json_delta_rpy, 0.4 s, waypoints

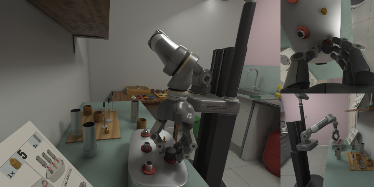R 342 511 138, 0 0 -100, -100 10 0, 34, tips 0 -29 176, 30 23 178, 0 28 179, -30 23 178. Base. Camera 446 896 419, 2 -97 -24, -100 -3 4

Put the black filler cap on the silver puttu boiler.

{"arm": {"position": {"x": -0.1, "y": -0.7, "z": -5.7}, "rotation": {"roll": -0.1, "pitch": 0.0, "yaw": 0.0}, "grip": 0.12, "thumb": {"thumb_x": 0.0, "thumb_y": 4.8, "thumb_z": -1.0}, "index": {"index_x": 0.0, "index_y": 0.5, "index_z": 0.0}, "middle": {"middle_x": 0.0, "middle_y": -5.9, "middle_z": -1.0}, "ring": {"ring_x": 0.0, "ring_y": -0.7, "ring_z": -0.1}}}
